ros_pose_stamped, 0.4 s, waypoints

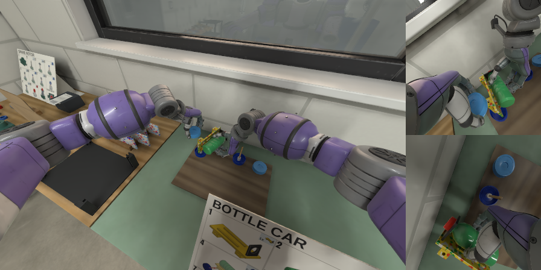R 583 69 73, 33 81 -48, -23 -42 -88, 43, tips 15 18 124, 20 75 125, 4 76 125, -12 75 122. L 553 166 147, 3 -2 -100, -94 34 -3, 50, tips 16 -13 124, 23 -77 125, 6 -78 125, -11 -43 56. Base. Camera 132 20 566, 69 18 -71, 25 -97 0
right_pose: {position: {x: 0.5829, y: 0.0687, z: 0.0734}, orientation: {x: -0.838, y: 0.189, z: -0.084, w: 0.505}}
right_gripper: {position: 0.0430}
right_thumb: {thumb_x: 0.0149, thumb_y: 0.0176, thumb_z: 0.1240}
right_index: {index_x: 0.0204, index_y: 0.0754, index_z: 0.1254}
right_middle: {middle_x: 0.0040, middle_y: 0.0758, middle_z: 0.1254}
right_ring: {ring_x: -0.0120, ring_y: 0.0754, ring_z: 0.1217}
left_pose: {position: {x: 0.5533, y: 0.1663, z: 0.1468}, orientation: {x: -0.573, y: 0.820, z: -0.015, w: 0.007}}
left_gripper: {position: 0.0496}
left_thumb: {thumb_x: 0.0156, thumb_y: -0.0131, thumb_z: 0.1244}
left_index: {index_x: 0.0235, index_y: -0.0774, index_z: 0.1254}
left_middle: {middle_x: 0.0060, middle_y: -0.0781, middle_z: 0.1251}
left_ring: {ring_x: -0.0107, ring_y: -0.0427, ring_z: 0.0555}
base: {forward: 0.0000, left: 0.0000, turn_left: 0.000}

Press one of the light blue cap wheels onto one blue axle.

right_pose: {position: {x: 0.5831, y: 0.0688, z: 0.0624}, orientation: {x: -0.837, y: 0.189, z: -0.085, w: 0.506}}
right_gripper: {position: 0.0278}
right_thumb: {thumb_x: 0.0171, thumb_y: 0.0597, thumb_z: 0.1080}
right_index: {index_x: 0.0200, index_y: 0.0519, index_z: 0.1191}
right_middle: {middle_x: 0.0051, middle_y: 0.0611, middle_z: 0.1206}
right_ring: {ring_x: -0.0114, ring_y: 0.0668, ring_z: 0.1200}
left_pose: {position: {x: 0.5528, y: 0.1373, z: 0.1237}, orientation: {x: -0.573, y: 0.819, z: -0.019, w: 0.005}}
left_gripper: {position: 0.0350}
left_thumb: {thumb_x: 0.0166, thumb_y: -0.0341, thumb_z: 0.1214}
left_index: {index_x: 0.0229, index_y: -0.0665, index_z: 0.1233}
left_middle: {middle_x: 0.0060, middle_y: -0.0681, middle_z: 0.1231}
left_ring: {ring_x: -0.0103, ring_y: -0.0424, ring_z: 0.0559}
base: {forward: 0.0000, left: -0.0001, turn_left: 0.000}
